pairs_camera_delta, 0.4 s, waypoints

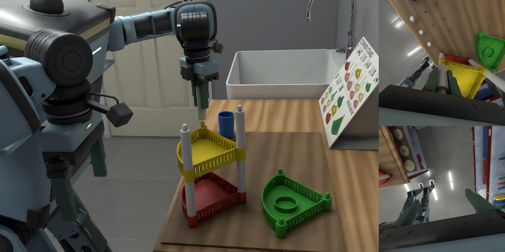R -159 97 667, 7 91 41, -18 42 -89, 110. L 32 -63 1187, 8 91 41, 57 29 -77, 21. Base. Camera 676, -7 -91 -41

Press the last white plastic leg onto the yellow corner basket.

R: position x=+0 y=+0 z=+0 | L: position x=+1 y=+3 z=+1 rotation rx=+0.3 ry=-0.2 rz=+0.3 grip=-21 | base forward=+0 left=+0 turn_left=+0.0
